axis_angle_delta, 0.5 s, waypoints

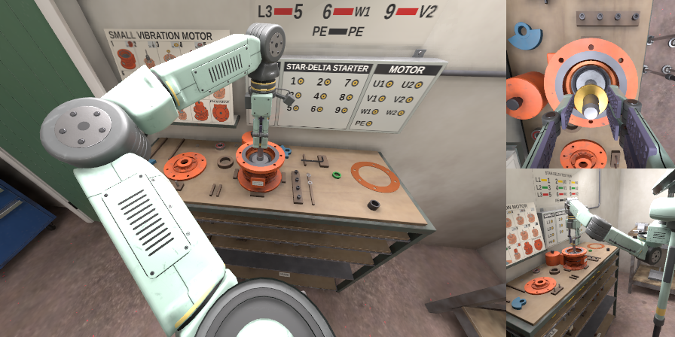R 699 58 193, 0 0 -100, -100 -4 0, 44. Base. Head 9 43. Camera 238 13 492, 72 11 -68, 15 -99 0

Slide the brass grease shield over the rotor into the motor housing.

position: 0.0 0.0 -5.0; rotation: -0.81 -0.58 -0.09 0.1; gripper: 3.9
